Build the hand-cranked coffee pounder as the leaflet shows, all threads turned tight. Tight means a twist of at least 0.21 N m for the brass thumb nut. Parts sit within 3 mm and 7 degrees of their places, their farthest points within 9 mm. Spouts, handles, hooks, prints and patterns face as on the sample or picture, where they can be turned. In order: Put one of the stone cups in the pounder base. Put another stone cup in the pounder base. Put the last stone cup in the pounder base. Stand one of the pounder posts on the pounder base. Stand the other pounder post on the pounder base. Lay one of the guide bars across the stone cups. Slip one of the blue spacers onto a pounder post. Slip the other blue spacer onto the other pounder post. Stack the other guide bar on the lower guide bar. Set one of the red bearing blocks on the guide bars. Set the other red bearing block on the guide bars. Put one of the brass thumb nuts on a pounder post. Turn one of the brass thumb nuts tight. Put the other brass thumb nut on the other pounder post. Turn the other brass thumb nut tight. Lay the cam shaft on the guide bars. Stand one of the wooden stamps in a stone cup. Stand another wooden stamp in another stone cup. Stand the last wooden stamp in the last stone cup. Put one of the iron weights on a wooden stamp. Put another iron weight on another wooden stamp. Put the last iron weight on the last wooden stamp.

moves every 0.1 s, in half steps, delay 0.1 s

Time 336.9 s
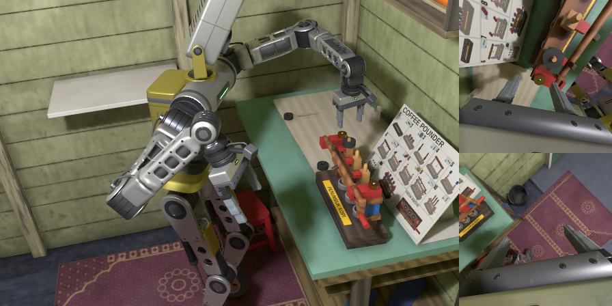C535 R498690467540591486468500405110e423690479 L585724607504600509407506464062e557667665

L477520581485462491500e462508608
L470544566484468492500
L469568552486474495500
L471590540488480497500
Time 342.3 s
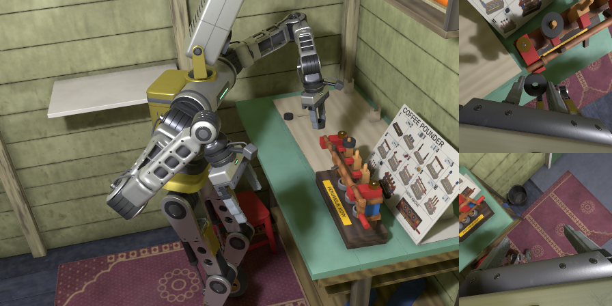C535 R498690467540591486467500405110e423690479 L561727609515598490442500418043e550667686

L533494396500484500500e528490392
L554486406499484498500e517494404
L568478417499484498500e508496415
L579472432499486498500e503496425
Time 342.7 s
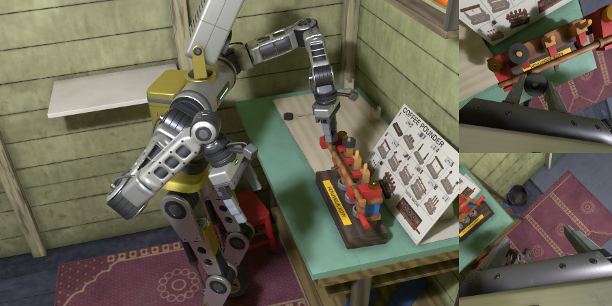C535 R498690467540591486467500405110e423690479 L569725584515599493454500411043e556664662

L581474445499490498500
L565488463499492498500
L546504477499494498500
L527520489
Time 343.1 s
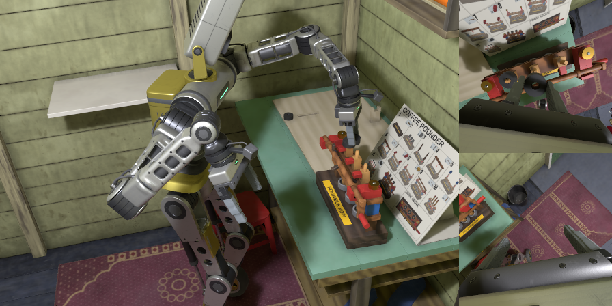C535 R498690467540591486467500405110e423690479 L583721573516599494461500408043e556665647

L513528497
L504524502
L501514502
hold
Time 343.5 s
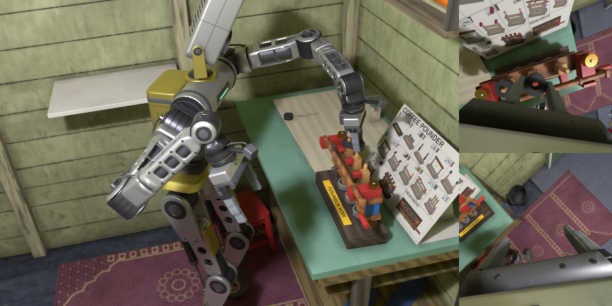C535 R498690467540591486467500405110e423690479 L586727572516598493462500408043e557668645

hold
L500500500
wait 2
L498500501
L500504503
L501508502
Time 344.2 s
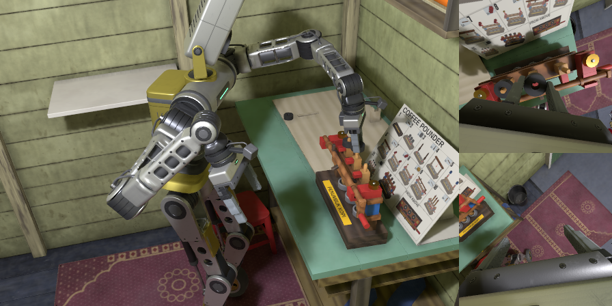C535 R498690467540591486467500405110e423690479 L586727572516598493462500408043e557668645

L501512502
L500516500
L500518500
L500516500
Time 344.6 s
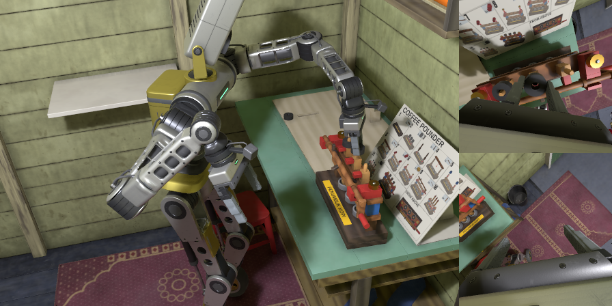C535 R498690467540591486467500405110e423690479 L586731572516598493462500408043e557670645

L500516500
L498516501
L498516501
L500512500
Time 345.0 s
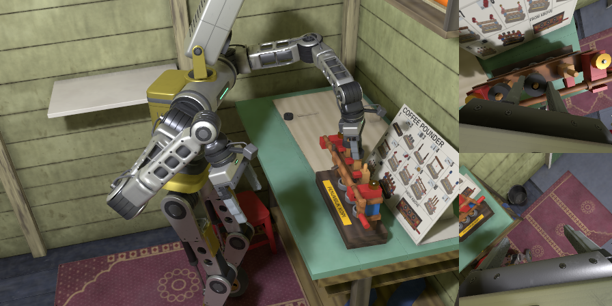C535 R498690467540591486467500405110e423690479 L586734572516598493462500408043e558671645

L502506499
L500502500
hold
hold
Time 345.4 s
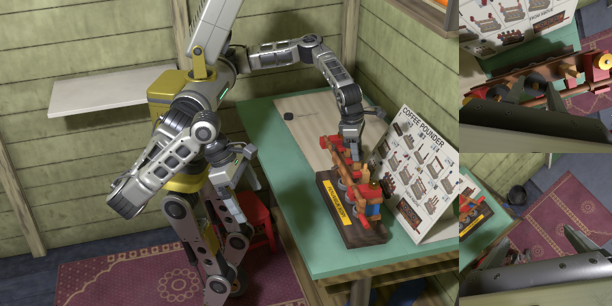C535 R498690467540591486467500405110e423690479 L586736572516598493462500408043e558672645

hold
L500502500500500500510
hold
hold
hold
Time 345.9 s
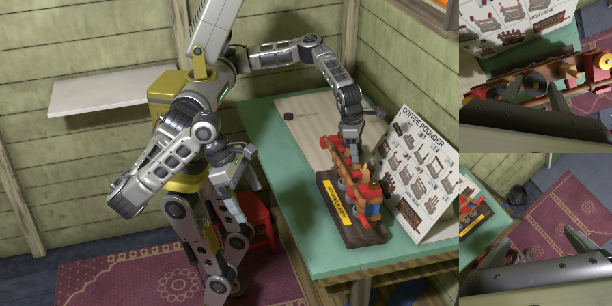C535 R498690467540591486467500405110e423690479 L586736572516598493462500408053e558672645

L500494500
L500482500
L502468506498500504500
L502454519496502508500
L502454542493504513500
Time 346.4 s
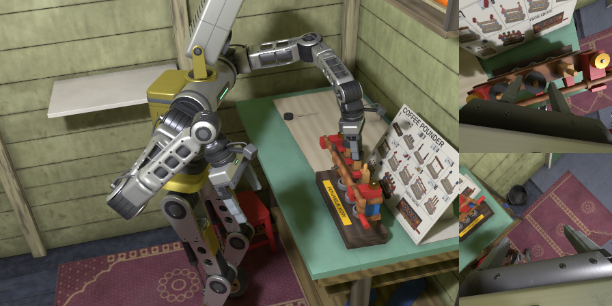C535 R498690467540591486467500405110e423690479 L586732573515599493462499408053e558671646

L502462564489508521500
L500474588485510527509
L495488605484508525500
L490496614484506522500
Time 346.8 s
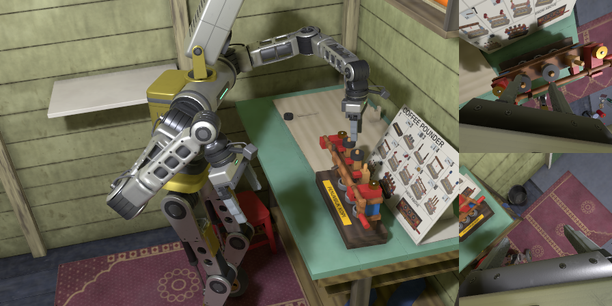C535 R498690467540591486468500405110e423690479 L586724586500599484458486410062e558670661

L485498618487504520500
L480500619491504515500
L476500617495504509500e453508597
L472500618498502507500
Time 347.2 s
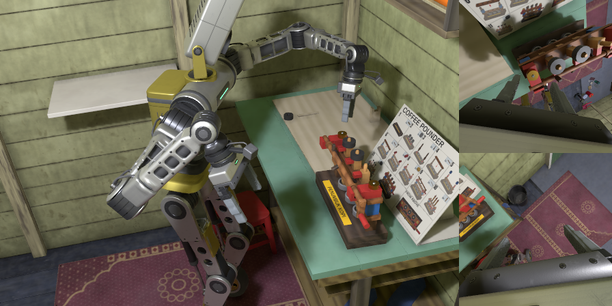C535 R498690467540591486468500405110e423690479 L583723612486596474458471414062e552675686

L471498616498502504500
L469500617501502502500
L465500618504504502500
L461500616506506501500
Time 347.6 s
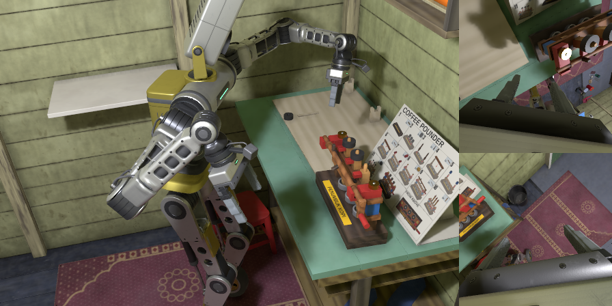C535 R498690467540591486468500405110e423690479 L577723638483595473457468415062e538678706

L461502616507506500500
L461502616510506500500
L459502617512508499500
L460508615513512497500
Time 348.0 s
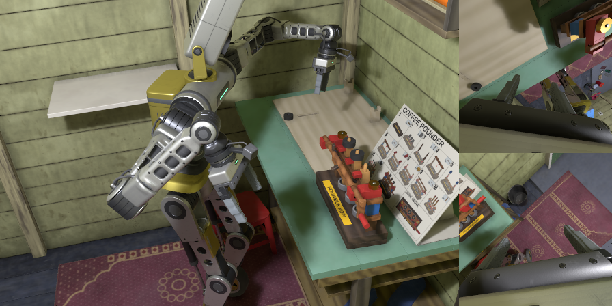C535 R498690467540591486468500405110e423690479 L568723664482596478454472416062e522682719

L460520612516512498500
L462538605517514499500
L464554601516516501500
L465566595516518501500e441516512
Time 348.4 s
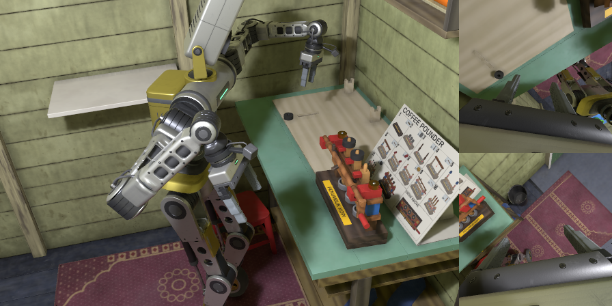C535 R497690467540591486468500405110e423690479 L559728689482598490445482418062e506685726

L466574594517520499500e446514509
L470578592518522501500e454506505
L471582590520524503500e467500503
L475584585521526504500e478498501
